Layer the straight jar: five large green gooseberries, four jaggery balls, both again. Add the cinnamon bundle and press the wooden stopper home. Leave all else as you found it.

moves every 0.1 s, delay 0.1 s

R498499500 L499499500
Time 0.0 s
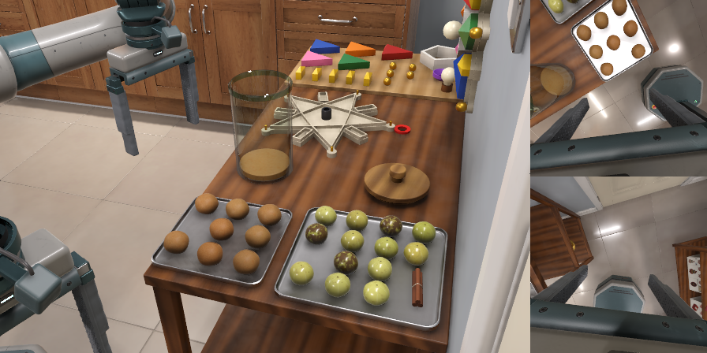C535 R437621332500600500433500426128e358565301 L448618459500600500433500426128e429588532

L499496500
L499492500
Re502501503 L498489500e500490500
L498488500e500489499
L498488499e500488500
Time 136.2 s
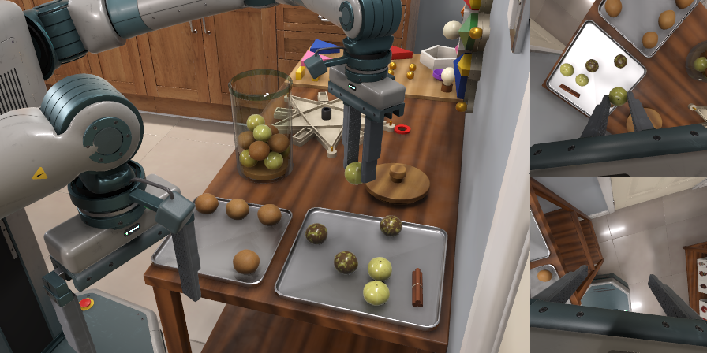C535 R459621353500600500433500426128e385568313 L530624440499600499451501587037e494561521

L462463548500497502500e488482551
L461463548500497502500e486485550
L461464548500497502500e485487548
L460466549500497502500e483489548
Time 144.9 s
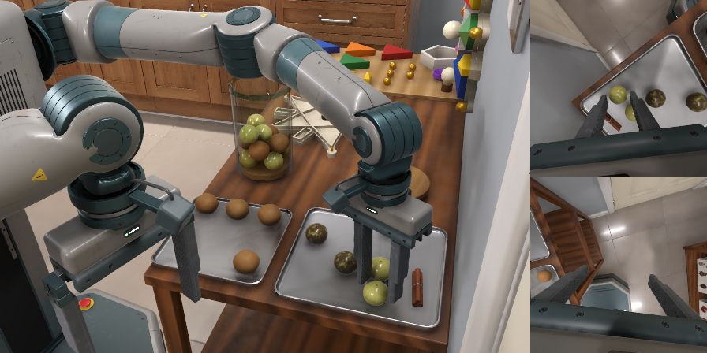C535 R459621352500600500433500426128e385568313 L536654396503600497433505574048e487580470

L498500501500500499497
L498499502500500500496
hold
L499499502500500500497
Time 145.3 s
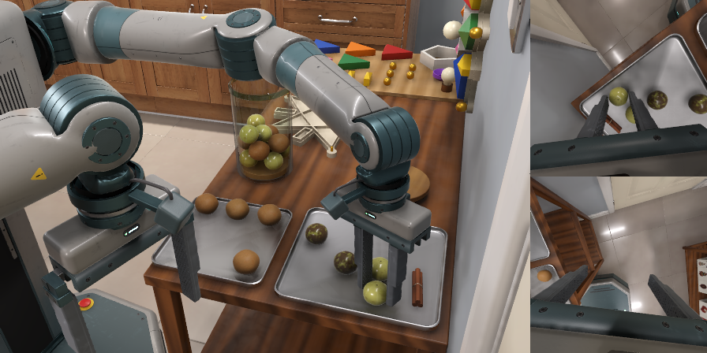C535 R459621352500600500433500426128e385568313 L535655396504600497433505574044e487580470

hold
L499499501500500500497
hold
L499499501500500500497
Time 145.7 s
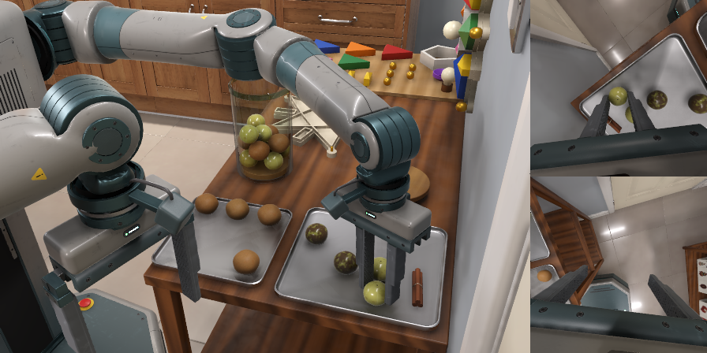C535 R459621352500600500433500426128e385568313 L536655396504600497433505574038e487580470

hold
hold
L499496502
L498482502
L497465504499499500500
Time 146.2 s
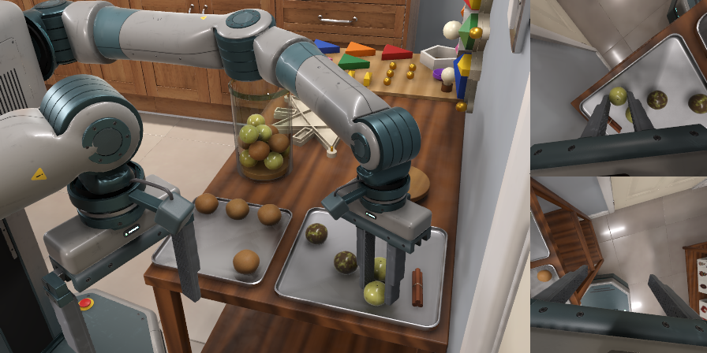C535 R459621352500600500433500426128e385568313 L535654396504600497433505574036e487580470

L493450513499494500500
L488443524499487501500e507465532
L481447539499483501500e511461550
L476455550498480501500
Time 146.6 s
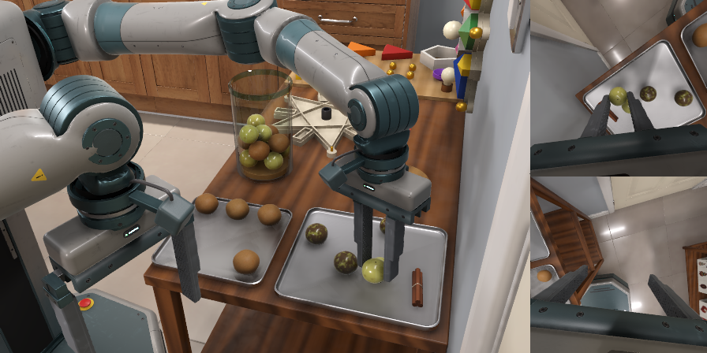C535 R459621352500600500433500426128e385568313 L533640400504600497427505569036e490569480

L472462558499480502500
L471466561499479502500
L470467562499480503500
L470467562499479503500e498477567
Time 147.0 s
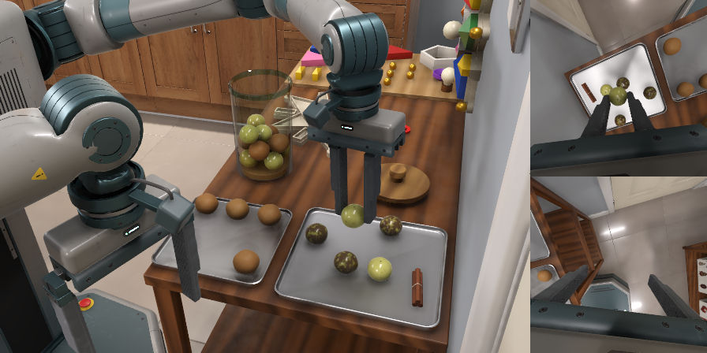C535 R459621353500600500433500426128e385568313 L526627417505600496414506551036e493559504

L470467562499480503500
L470468562499479502500
L469468562499480502500
L470468562499479502500
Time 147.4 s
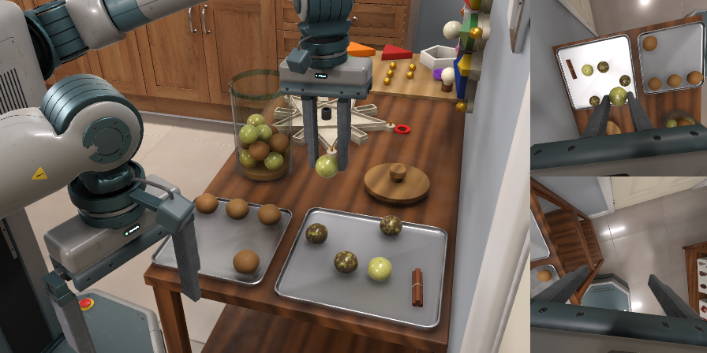C535 R459621353500600500433500426128e385568313 L517617437504600495405505530037e491552526

L470468561499479503500e483486559
L470468561499479503500e480487558
L469471562499480503500e478491558
L468474563499480503500e476495558
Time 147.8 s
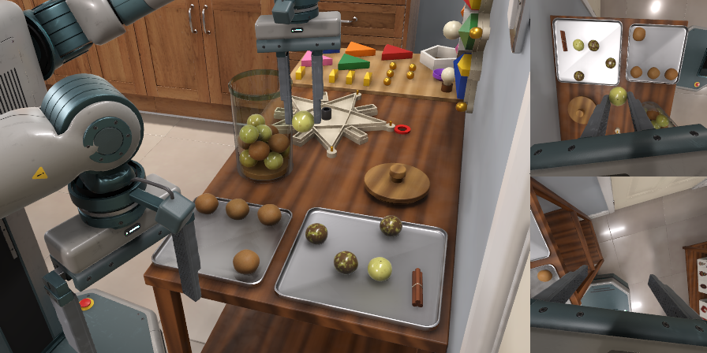C535 R459621353500600500433500426128e385568313 L508607457503600494400504507037e485548546

L467481564500480503500
L467486563500480503500
L470493557500482502500
L475496547500485502500
